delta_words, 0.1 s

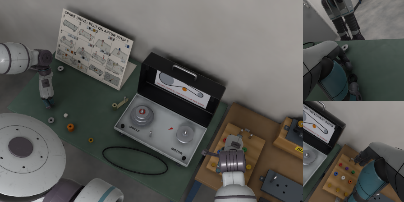R 372 1422 553, 0 100 -1, 48 1 88, 119, tips 21 -14 152, 30 130 154, 6 130 155. L -456 1735 963, 0 100 0, -28 0 96, 22, tips 24 -29 133, 25 -87 135, 9 -54 93. Base. Camera 2537, 4 87 49, 100 -5 0

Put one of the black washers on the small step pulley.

R up 1t500500500 L down 10 tipaway 0 open 1t500500500i499500500m500500499 B500500500
